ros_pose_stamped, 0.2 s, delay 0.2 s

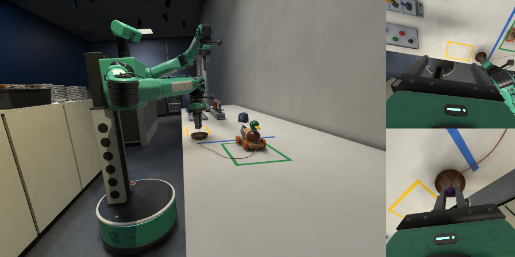R 472 -369 867, -1 0 -100, -49 -87 1, 23. L 569 -102 1172, 0 0 -100, 0 -100 0, 110. Camera 398 -1280 1062, 5 97 -22, 100 -7 -7
right_pose: {position: {x: 0.4724, y: -0.3686, z: 0.8670}, orientation: {x: 0.968, y: -0.253, z: -0.003, w: 0.002}}
right_gripper: {position: 0.0233}
left_pose: {position: {x: 0.5688, y: -0.1024, z: 1.1719}, orientation: {x: -1.000, y: 0.000, z: 0.001, w: 0.001}}
left_gripper: {position: 0.1100}

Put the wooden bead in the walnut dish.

right_pose: {position: {x: 0.4726, y: -0.3688, z: 0.8579}, orientation: {x: 0.968, y: -0.253, z: -0.003, w: 0.002}}
right_gripper: {position: 0.0000}
left_pose: {position: {x: 0.5688, y: -0.1021, z: 1.1719}, orientation: {x: -1.000, y: 0.000, z: 0.000, w: 0.001}}
